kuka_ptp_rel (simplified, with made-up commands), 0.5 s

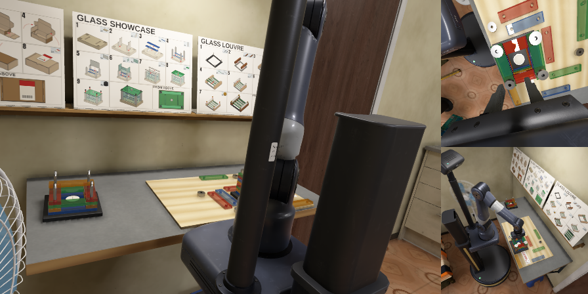R joints 47 14 107 1 59 45, 293 -242 170, 2 0 -100, 100 -4 2, 44. Torso joints 527. Base. Camera -428 488 463, 80 -54 -26, -52 -84 14

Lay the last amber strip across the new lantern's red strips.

PTP_REL {A1 13.58, A2 13.69, A3 -7.62, A4 0.23, A5 -6.02, A6 -13.74}
